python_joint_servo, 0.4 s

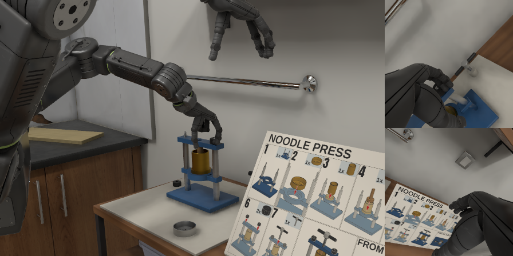R joints 157 29 -129 86 119 -71 42, 523 -160 461, 0 0 -100, 100 0 0, 81, tips 13 -10 103, 18 89 104, 3 90 105, -11 90 102, -24 88 86. L joints 123 41 -121 106 74 -69 84, 571 188 207, 0 0 -100, -96 -28 0, 50, tips 12 -8 104, 20 -70 105, 8 -71 105, -8 -34 55, -18 -33 50. Torso joints 637. Base. Camera 192 -936 515, 28 93 -22, 95 -30 -4
right.servo_j([2.747, 0.511, -2.255, 1.494, 2.084, -1.247, 0.737])
right.gripper.move(0.081)
right.move_thumb(0.013, -0.010, 0.103)
right.move_index(0.018, 0.089, 0.104)
right.move_middle(0.003, 0.090, 0.105)
right.move_ring(-0.011, 0.090, 0.102)
right.move_little(-0.024, 0.088, 0.086)
left.servo_j([2.148, 0.719, -2.107, 1.845, 1.285, -1.199, 1.458])
left.gripper.move(0.050)
left.move_thumb(0.012, -0.008, 0.104)
left.move_index(0.020, -0.070, 0.105)
left.move_middle(0.008, -0.071, 0.105)
left.move_ring(-0.008, -0.034, 0.055)
left.move_little(-0.018, -0.033, 0.050)
torso.move(0.637)
base.move(0.000, 0.000, 0.000)

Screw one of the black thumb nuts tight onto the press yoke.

right.servo_j([2.743, 0.512, -2.257, 1.496, 2.082, -1.242, 0.738])
left.servo_j([2.182, 0.847, -2.149, 1.887, 1.270, -1.178, 1.377])
left.gripper.move(0.049)
left.move_index(0.020, -0.071, 0.105)
left.move_middle(0.005, -0.068, 0.105)
left.move_little(-0.017, -0.033, 0.049)
torso.move(0.638)
base.move(0.000, 0.000, 0.001)
